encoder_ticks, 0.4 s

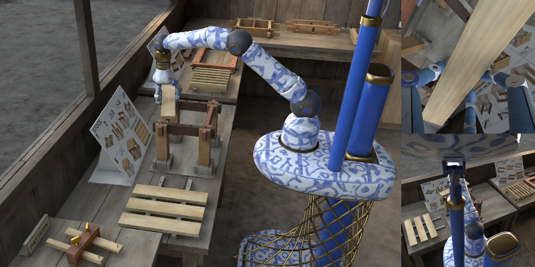R joints 1 46 -18 62 13 75 -31, 629 -111 1041, -2 -1 -100, 97 22 -2, 54, tips 0 -49 147, 20 19 144, -22 19 144. Torso joints 579. Base. Camera 253 1371 1816, 12 -84 -53, -99 -16 3
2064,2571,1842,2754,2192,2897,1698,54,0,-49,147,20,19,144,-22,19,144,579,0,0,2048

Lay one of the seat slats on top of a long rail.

2104,2643,1822,2667,2223,2916,1803,40,0,-24,142,16,2,140,-20,4,141,579,0,0,2048
